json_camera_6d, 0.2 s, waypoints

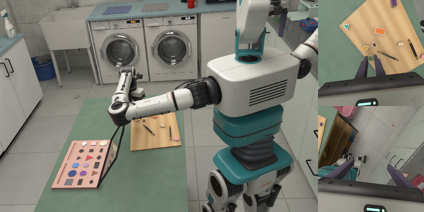R 551 -344 1476, 8 83 55, 92 -27 27, 128. L -125 52 1563, 10 83 55, 91 15 -39, 22. Base. Camera 963, -8 -83 -55
{"right": {"position": [0.551, -0.344, 1.476], "rotation": [-0.371, -0.486, 0.791, 0.925, -0.268, 0.269], "gripper": 0.128}, "left": {"position": [-0.125, 0.052, 1.563], "rotation": [0.409, -0.538, 0.737, 0.908, 0.154, -0.391], "gripper": 0.022}, "base": [0.000, 0.000, 0.000]}

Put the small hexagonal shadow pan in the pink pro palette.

{"right": {"position": [0.551, -0.344, 1.476], "rotation": [-0.371, -0.487, 0.791, 0.925, -0.269, 0.269], "gripper": 0.128}, "left": {"position": [-0.175, 0.066, 1.549], "rotation": [0.347, -0.553, 0.758, 0.934, 0.129, -0.334], "gripper": 0.000}, "base": [0.000, 0.000, 0.000]}
